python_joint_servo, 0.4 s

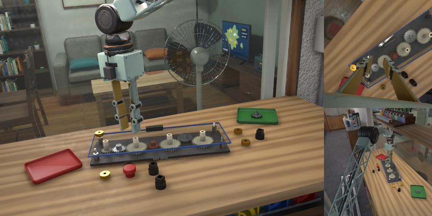R joints -46 47 66 0 68 99, 690 682 92, -1 -2 -100, -80 -60 2, 44. Torso joints 13. Base. Camera -227 786 495, 91 -22 -36, -26 -96 -7
arm.servo_j([-0.803, 0.819, 1.154, -0.005, 1.187, 1.733])
arm.gripper.move(0.044)
torso.move(0.013)
base.move(0.000, 0.000, 0.000)

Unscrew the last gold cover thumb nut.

arm.servo_j([-0.823, 0.966, 0.842, 0.003, 1.336, 2.301])
